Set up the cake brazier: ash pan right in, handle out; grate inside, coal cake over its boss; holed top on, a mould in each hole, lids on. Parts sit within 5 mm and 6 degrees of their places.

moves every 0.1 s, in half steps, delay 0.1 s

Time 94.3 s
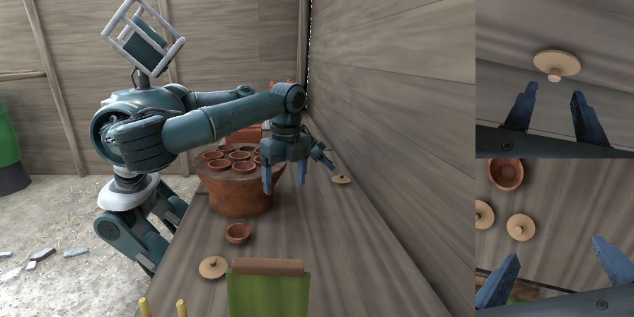C523 R526580382500600500591500541087e460534346 L594616488570571492510500599040e507546540

hold
R500500500
hold
L500496500
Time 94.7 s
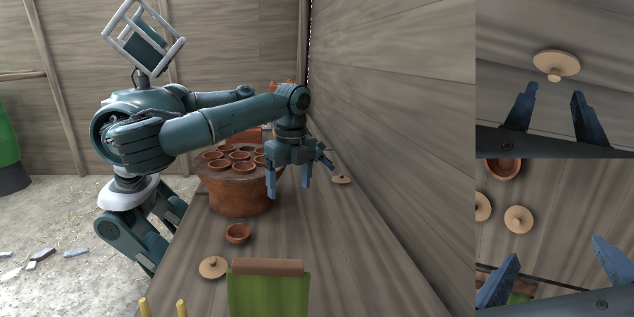C523 R527580379500600500591500541087e459534345 L594616488570571493510500599040e507546540

L497476500
L489452502501500504500
L466438504502500514500e489446521
L443438509503500527500
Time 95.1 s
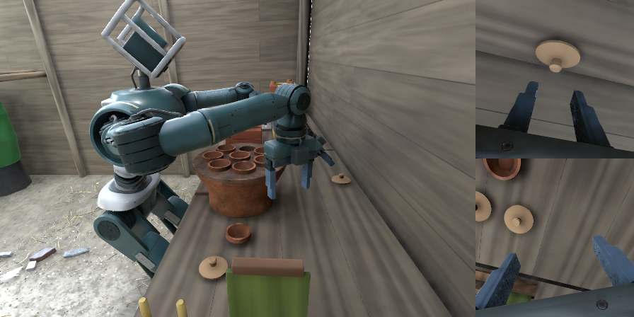C523 R527580379500600500591500541087e459534345 L593610489569572493510500599040e506543542

L425444513504500534500
L413452512504500537500
L408458512504500537500
L406458513504500540500e481462526
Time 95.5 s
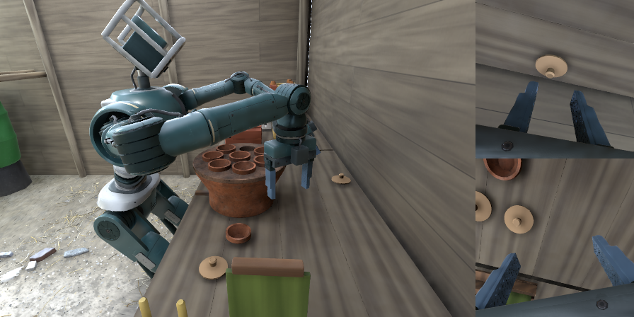C523 R527580379500600500591500541087e459534345 L576598491549587495510500599040e503532548

L405456515504500540500e481462520
L405456515506500538500
L405456515506500538500
L406456513504500537500
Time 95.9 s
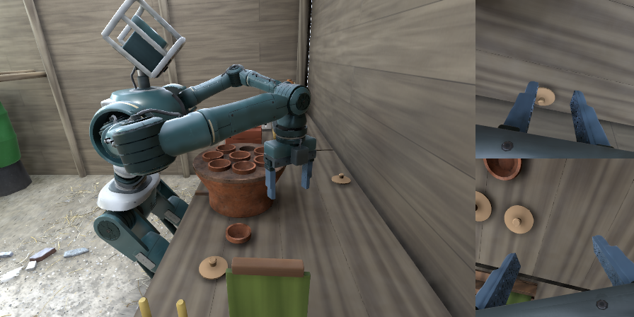C523 R527580379500600500591500541087e459534345 L556588494523597498510500599040e498524554

L415460514504500534500
L432468512505500528500e488482508
L459482505502500517500
hold
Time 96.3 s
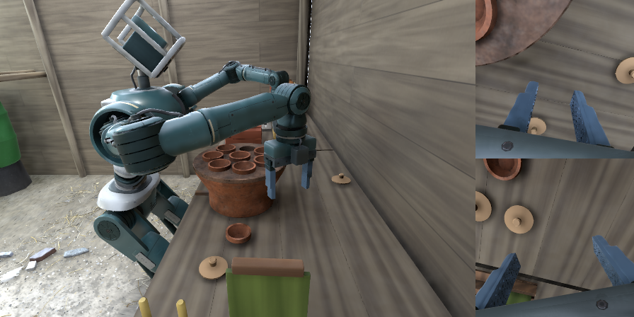C523 R527580379500600500591500541087e459534345 L539580496502600500511500599040e495520557

hold
hold
hold
B499500499
B495499491
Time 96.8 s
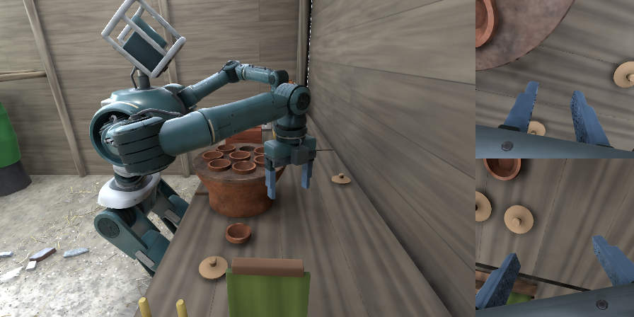C523 R527580379500600500591500541087e459534345 L539580496501600500510500599040e495520557

L500498500 B489498475
B482497458
B476496445
B472496437
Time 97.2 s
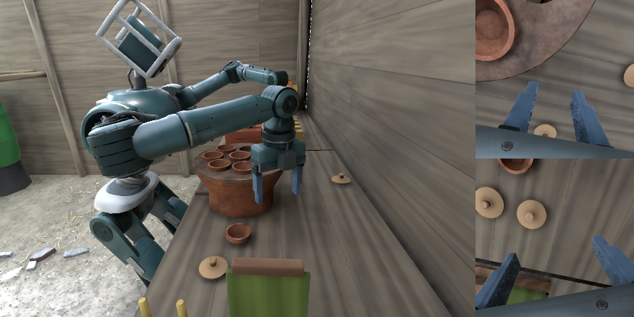C523 R516580371500600500594500535087e447534342 L536580487500600500517500599040e496520551

B471496434
B472496437
B476497445
B482497458
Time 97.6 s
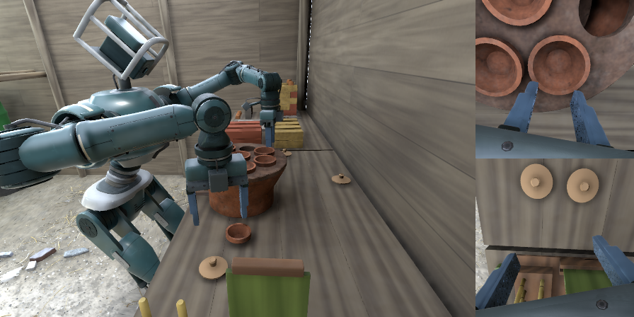C523 R483580353500600500599500516087e409534338 L525580463501600500536500593040e498520533

B489498473
hold
hold
hold
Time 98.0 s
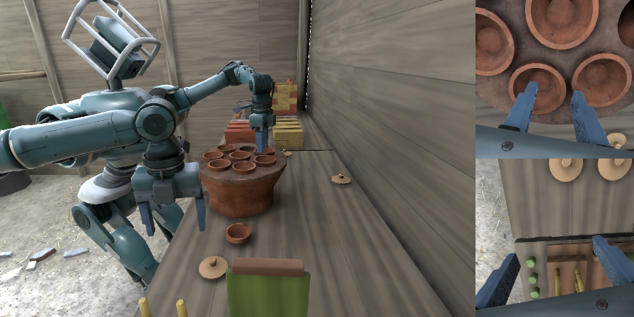C523 R467580347500600500600500507087e392534338 L518580453501600500544499590040e498520525

hold
hold
hold
L506476503
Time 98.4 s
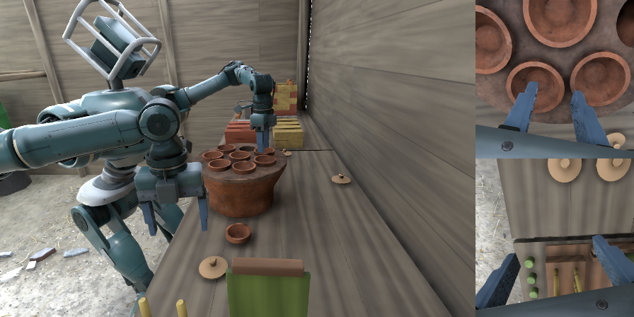C523 R468580347500600500600500508087e393534338 L519580453501600500544500590040e498520525

L518456508499498496500
L547464522493494487500
L578488534491490481500
L595510543491488478500e497510538
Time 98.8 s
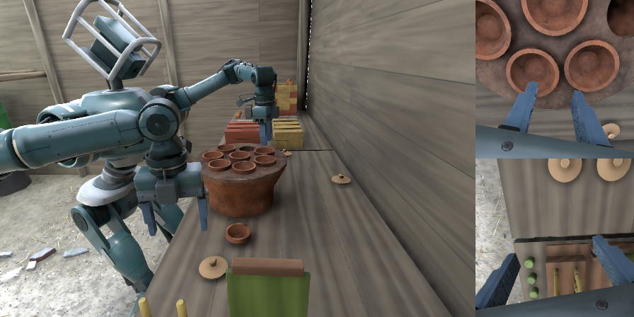C523 R468580347500600500600500508087e393534338 L523573455505600498542500591040e497518528

L596524545491490478500e499516537
L597526543492490477500e500522533
L599528545492490477500e502524528
L596526545492490477500e502522523
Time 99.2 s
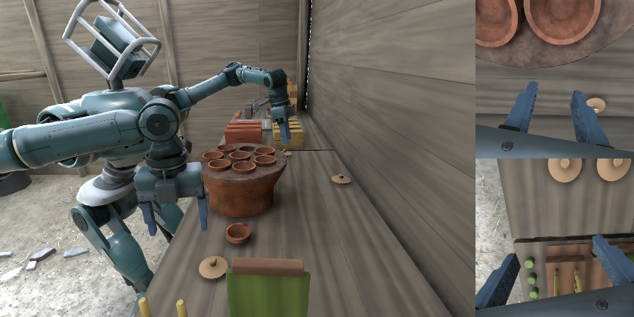C523 R468580347500600500600500508087e393534338 L544577465521597493534500594040e497522535

L596528545492490477500e502524520
L596526545492490477500e505524512
L597528546492488477500
L596532545494488476500
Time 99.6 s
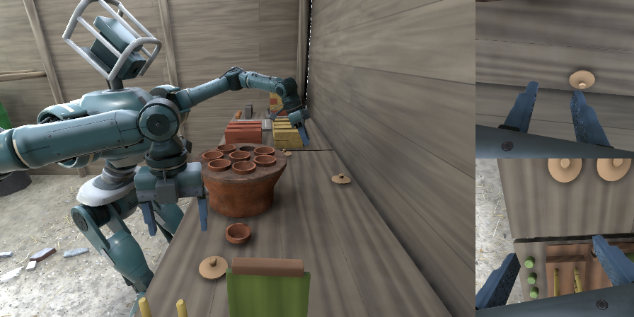C523 R468580347500600500600500508087e393534338 L565583475538592490527500596040e498527539

L590542542494490476500
L574560533495490474500
L557578526495488474500
L545590519494488476500e509538492
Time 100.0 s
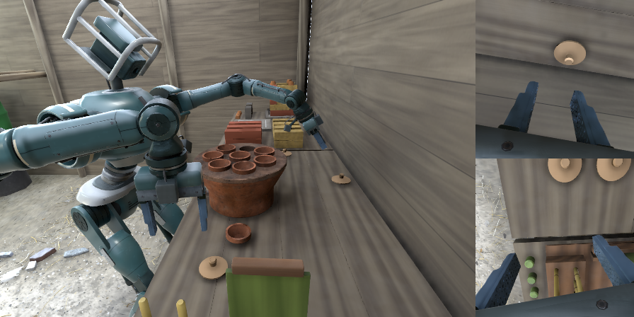C523 R468580347500600500600500508087e393534338 L584593484554583490519500598040e499535540

L538594514495490477500
L532582508496492481500
L525564504498494486500
L514536501
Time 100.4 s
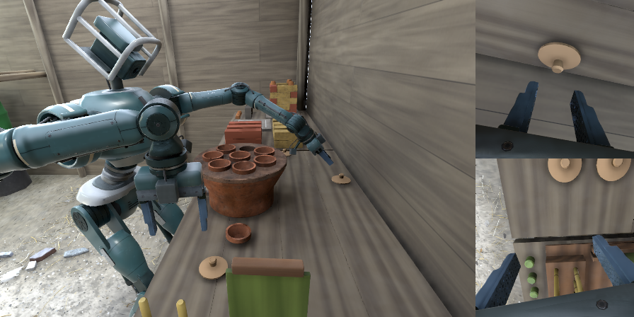C523 R468580347500600500600500508087e393534338 L593612488568573492512500599040e502544537

hold
hold
L500500500
hold
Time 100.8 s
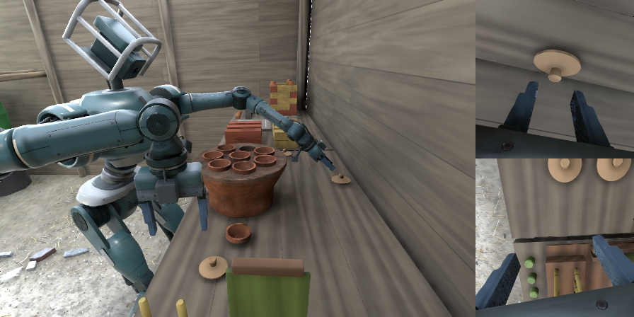C523 R468580347500600500600500508087e393534338 L594616488570571493510500599040e502547535

B499505500
B496513500
B492522500
B490527499
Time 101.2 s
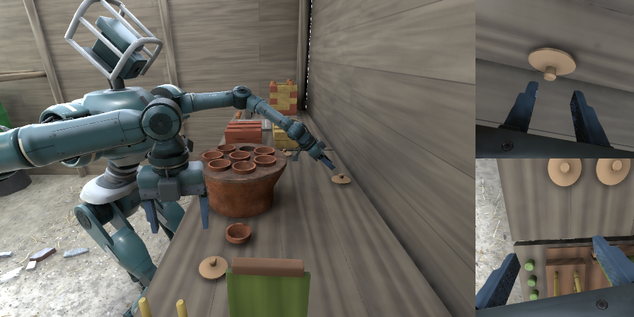C523 R468580350500600500600500508087e393534341 L595616491570571493510500599040e503547537

B490528499
B491525499
B493519500
B496511500
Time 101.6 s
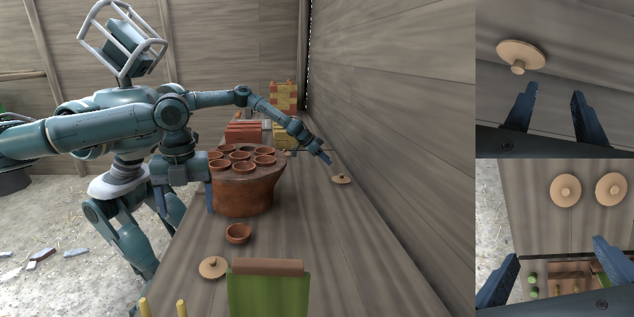C523 R469580363500600500600500507087e394534353 L596616503570571493510500599040e504547549

hold
hold
hold
hold
